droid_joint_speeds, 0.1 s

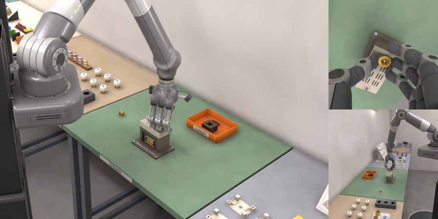R joints -50 52 -33 117 52 34 90, 488 168 130, 0 0 -100, -62 -79 0, 25, tips 0 -22 176, 30 16 176, 0 26 179, -30 16 176. Torso joints 964. Base. Camera 63 -1297 1123, 24 82 -52, 97 -25 4

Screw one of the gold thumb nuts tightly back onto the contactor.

[0.38, -0.16, 0.48, -0.02, -0.63, -0.31, -1.58, 0.78, 0.000, -0.026, 0.010, 0.000, 0.041, 0.010, 0.000, 0.005, 0.009, 0.000, 0.041, 0.010, -0.001, 0.000, 0.000, 0.00]
